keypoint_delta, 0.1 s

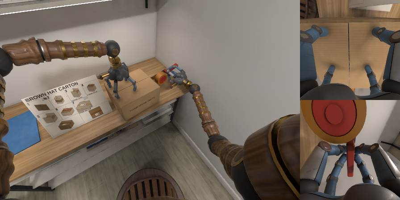R 174 643 842, -58 1 81, 41 -86 31, 24, tips 0 -22 176, 21 5 176, 5 21 176, -18 -4 176. L -197 586 579, 0 100 0, -99 0 17, 156, tips 0 88 179, 87 0 179, 0 -88 178, -87 0 179. Base. Camera 779, 0 78 62, 100 0 0

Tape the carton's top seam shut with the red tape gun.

R499499500505488504493514495t503525483i474477482m478472481r526522482 L500504499503500498494500502t500500500i501498500m500500500r500502501 B500500500
